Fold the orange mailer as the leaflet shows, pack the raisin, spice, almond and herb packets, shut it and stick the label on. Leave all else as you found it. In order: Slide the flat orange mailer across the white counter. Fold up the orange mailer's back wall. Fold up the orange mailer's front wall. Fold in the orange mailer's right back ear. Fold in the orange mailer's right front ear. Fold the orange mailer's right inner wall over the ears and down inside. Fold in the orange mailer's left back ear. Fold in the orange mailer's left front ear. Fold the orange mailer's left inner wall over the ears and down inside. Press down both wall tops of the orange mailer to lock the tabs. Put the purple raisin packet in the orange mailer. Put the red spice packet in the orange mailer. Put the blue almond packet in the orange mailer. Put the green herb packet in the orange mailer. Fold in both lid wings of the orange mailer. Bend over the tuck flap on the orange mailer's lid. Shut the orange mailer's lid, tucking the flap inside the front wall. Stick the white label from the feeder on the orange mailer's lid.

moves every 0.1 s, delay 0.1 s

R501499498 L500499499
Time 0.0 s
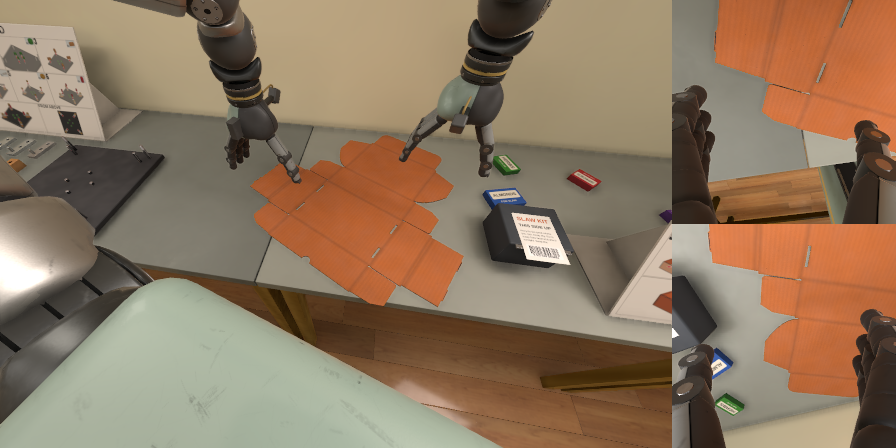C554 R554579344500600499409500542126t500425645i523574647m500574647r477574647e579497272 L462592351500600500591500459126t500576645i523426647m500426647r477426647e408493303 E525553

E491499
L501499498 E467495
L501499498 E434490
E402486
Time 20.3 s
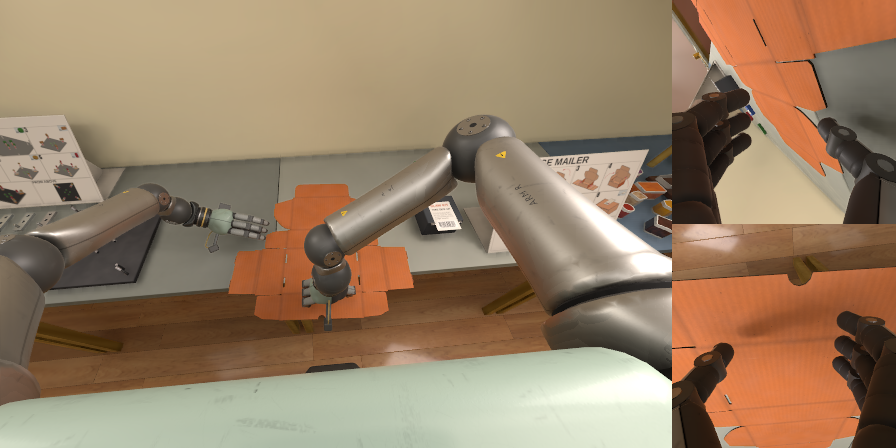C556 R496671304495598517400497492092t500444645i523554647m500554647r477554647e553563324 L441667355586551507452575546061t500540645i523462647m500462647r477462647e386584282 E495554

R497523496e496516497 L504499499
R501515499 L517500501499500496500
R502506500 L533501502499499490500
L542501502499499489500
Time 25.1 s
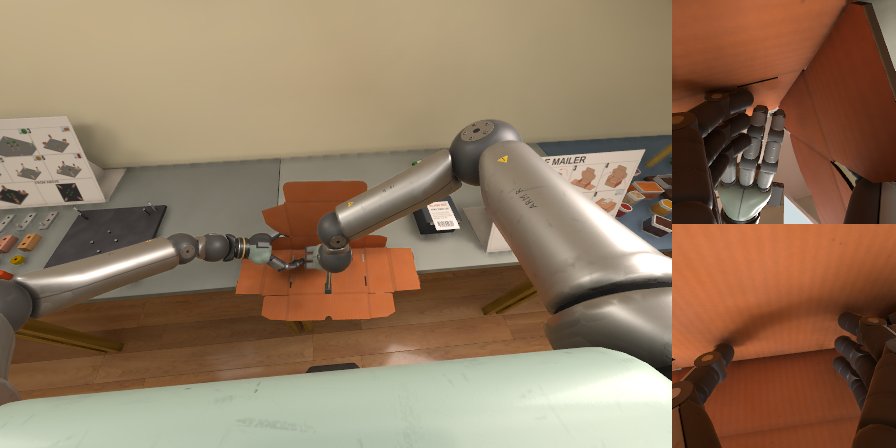C555 R495675338489589544401492493092t500444645i523555646m500554647r477554646e558564326 L471670341584548525490468594060t500540645i523465645m500462647r477462647e376590269 E495554

R514478484495485502500t500509500i500489500m500491500r500491500 L499512498i500492503
R517471482493474503500t500510500i500488500m500489500r500489500 L499513498i500492503
R518475480490466504500i500489500m500489500r500489500e567480489 Li500491503
R517477480488462505500t500506500i500489500m500489500r500489500e565485484
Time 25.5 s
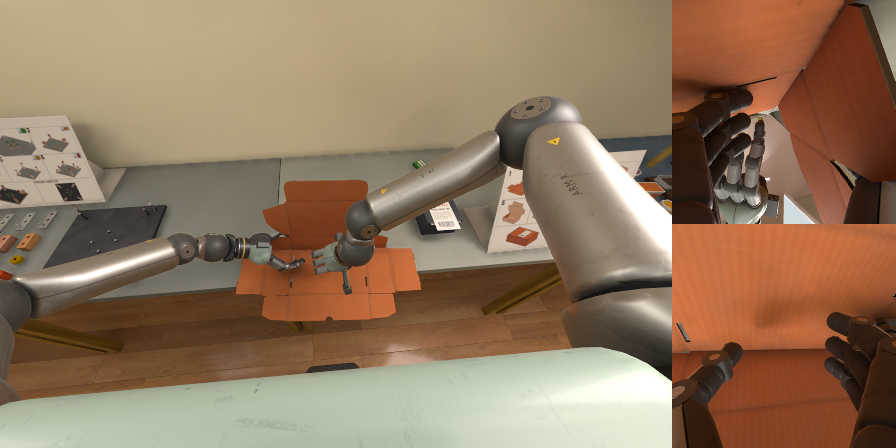C555 R501666330476592530407488465072t500454645i523544647m500544647r477544646e573555326 L471670341584547525490468594061t500540645i523465646m500462647r477462647e376590269 E495554

R515479480490461505500t500505500i500489500m500489500r500488500e549485484 Li500490503
R511484479498463505500t500506500i500495500m500495500r500495500e541499484
R508491476507465506500t500508500i500495500m500495500r500495500e536508484 Li500489503
R506498474515467508500i500499500m500499500r500499500e538520480 Li500488503
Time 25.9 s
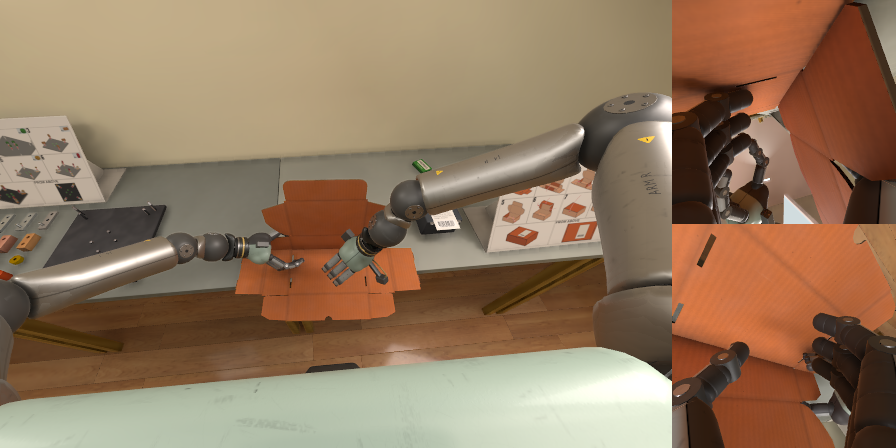C555 R506658320460591505441478423056t500460645i523534647m500533647r477533646e596551319 L470669341584548525490468594060t500540645i523464646m500462647r477462647e376589268 E495554

R504502474521468510500t500513498i500492499m500492499r500492499e540526476
R504503474523469511500t500501500i500498500m500498500r500499500e537523474
R502504473524471510500t500502500i500499500r500499500 Li500488502
R494506472526479506500t500500501e521536476 Li500487502
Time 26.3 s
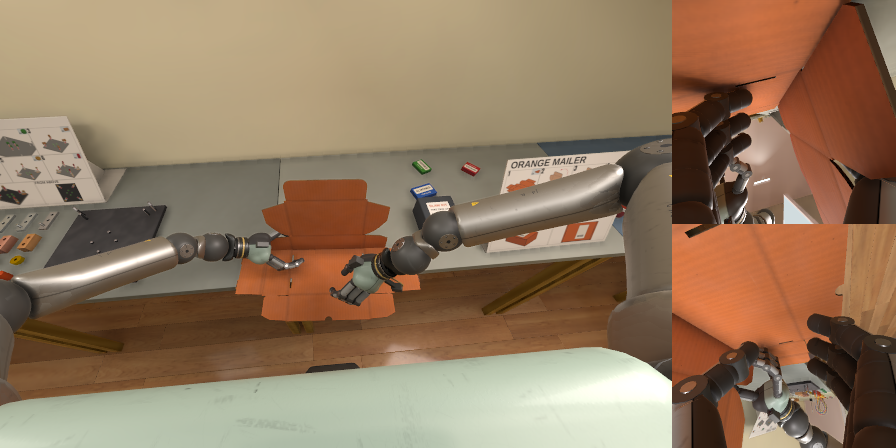C555 R507658308443582508486501401044t500467644i523529646m500529646r477529646e611560310 L470670341584548525490468594060t500540645i523464646m500462647r477462647e376589269 E495554

R488507471528487503500
R487507474525493500500 Li500486502
R489506481519498498500
R489505484516501498500
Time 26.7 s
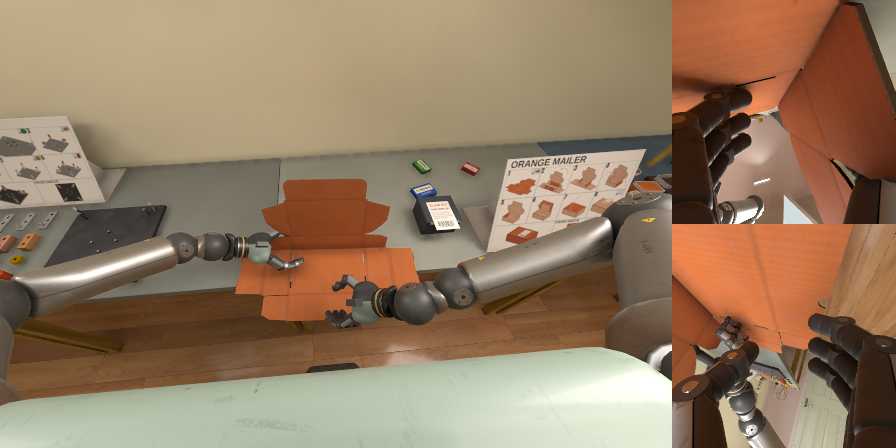C555 R502661298437573527503537407044t500468645i523530646m500530647r477530646e617577301 L470669341584548525490468594060t500540645i523464646m500462647r477462647e376589269 E495554

R489505484516502499500 Li500485502
R489506484515501499500e483562468
R488510484516501498500e476567461 Lt500498501i500485502
R486513485518502498500e465566459
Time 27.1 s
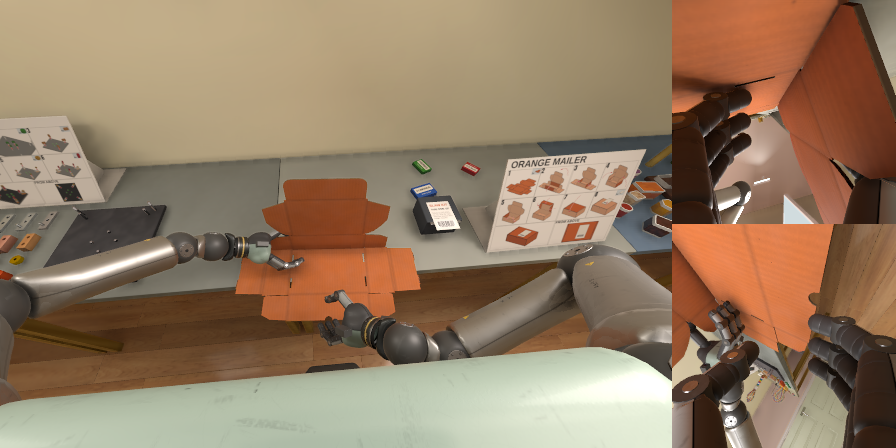C555 R497663291440567544503557418044t500468645i523530646m500530647r477530646e612599292 L470669341584548525490468594060t500540645i523463646m500462647r477462647e376589269 E495554

R484516485519503498500e459558459 Li500484502
R482524492515502498500e468541464
R481536503508501499500e478523478 Lt500498500
R486531515 Lt500498499
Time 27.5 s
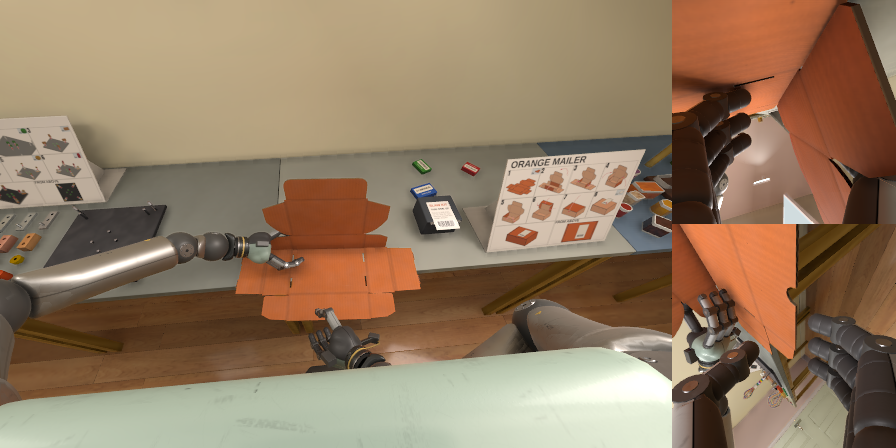C555 R491673287443557559503574432044t500468645i523530646m500530647r477530646e599622276 L470669342584547525490468594060t500540646i523463647m500462647r477462647e376589269 E495554

R493513522 Li500484501
R498500524 Li500483501
R500493522498500500500
R500487516495500500500
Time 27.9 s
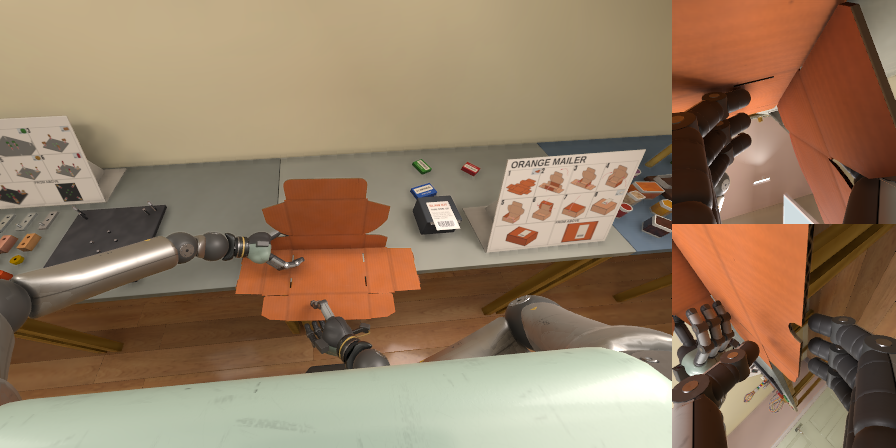C555 R487678295443556560503574433044t500468645i523530646m500530647r477530646e596622278 L470669341584547525490468594060t500539645i523462646m500462647r477462647e376589269 E495554

R501481510492500500500
R500478508489500500500
R499476511486500501500r500496500e517469526 Li500483502
R499476514486499501500r500493499 Lt500499500
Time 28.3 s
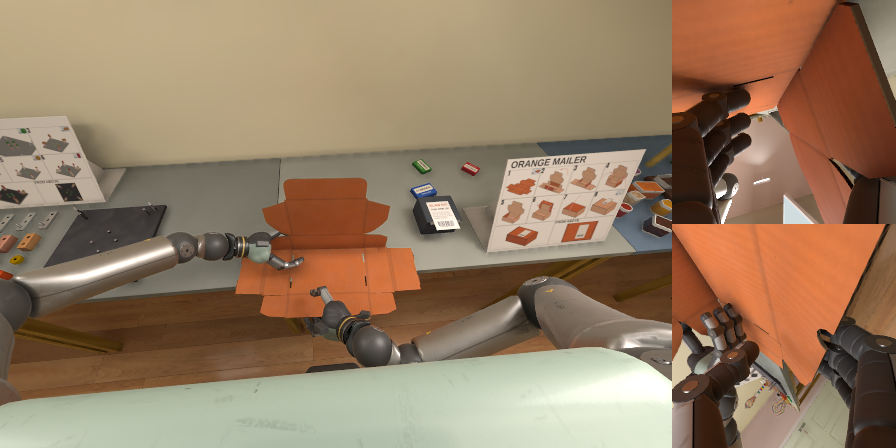C555 R487671300444564552503564423045t500468645i523530646m500530647r477536647e601616285 L470669341584547525490468594060t500539645i523462646m500462647r477462647e376589269 E495554

R499480516488499500500m500499500r500491499
R500484517489500500500r500490499
R500487519488500501500m500497500r500490499
R500490521487500500500m500496499r500491498 Lt500499500i500482502
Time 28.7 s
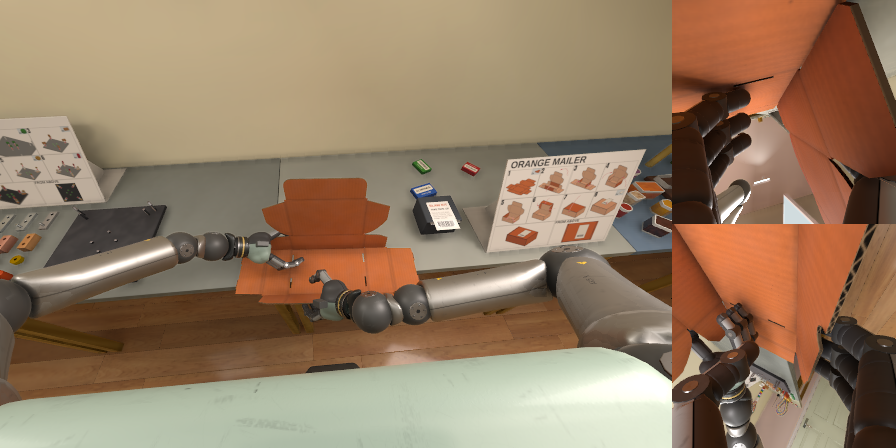C555 R487664306443573539504550413047t500468645i523532647m500532647r477533647e606603294 L470669341584548525490468594060t500539645i523462646m500462647r477462647e376589269 E495554

R501493524486501500500r500492498
R501496526486501500500i500496500m500496499r500493498 Lt500500499
R500499526487500498500
R499502526489500497500i500493500m500496500
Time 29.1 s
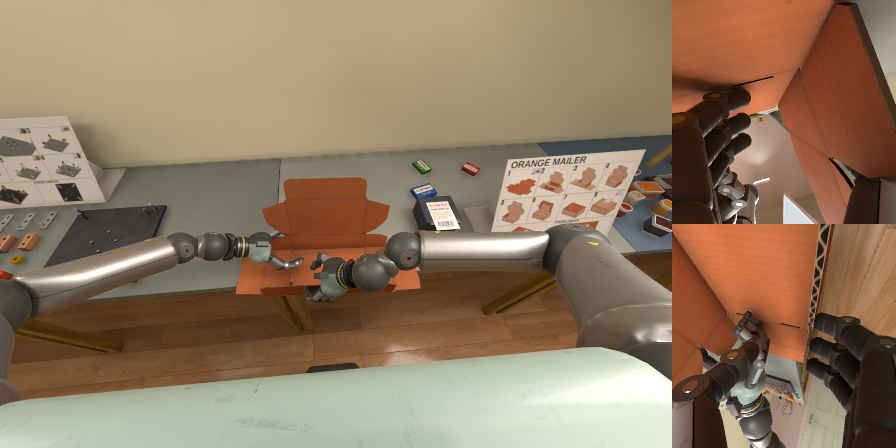C555 R487662315444579525504532405045t500468645i523535647m500531647r477526646e604596301 L470669341584547525490468594060t500540645i523463647m500462647r477462647e376589269 E495554

R500505525491501496500i500492499r500501501e485489517 Lt500499500i500481501
R500508522494501496500i500489498r500504501e485492514
R499509518497501497500i500488498m500499500r500505501
R500510514498501497500i500485497m500502500
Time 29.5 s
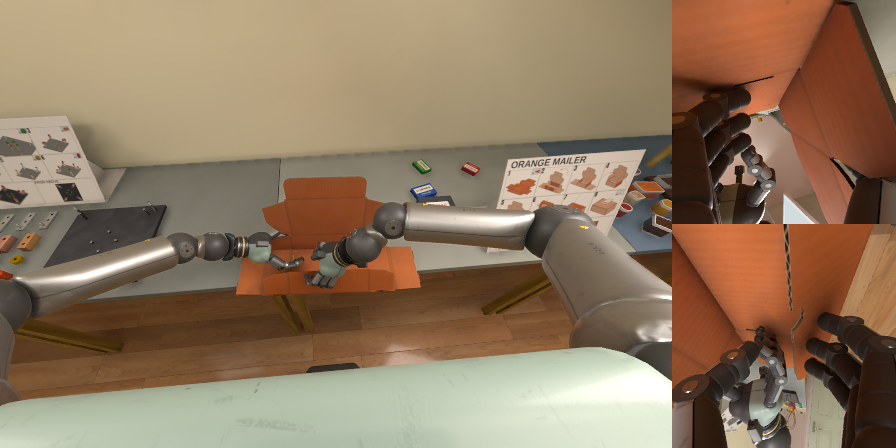C555 R486665324450585515504519402042t500468645i523538648m500528647r477528646e597592309 L470669341584547525490468594061t500540645i523463647m500462647r477462647e376589269 E495554

R500507510i500484497
Ri500481497 Lt500498500i500480501
Ri500478497
R501505506i500477496
